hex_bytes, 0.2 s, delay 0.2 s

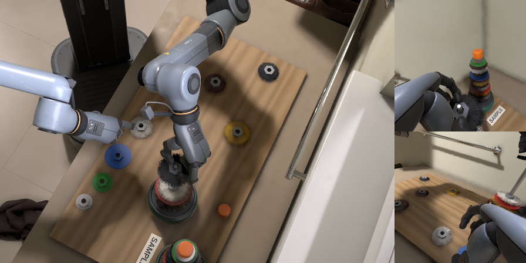R -137 1334 562, 7 92 39, 95 5 -30, 29, tips 17 15 108, 27 78 109, 6 44 75, -13 40 66. L 31 1185 390, -33 91 -25, -70 -6 71, 14, tips 18 -24 108, 25 -63 109, 6 -45 65, -13 -43 58. Base. Camera 1463, 6 92 38, 100 -7 0

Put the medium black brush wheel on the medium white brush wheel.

800800800800800800B108008008008008008008008008008008008007297D99EA800800800E61800800800800800800800800800800800800800800800
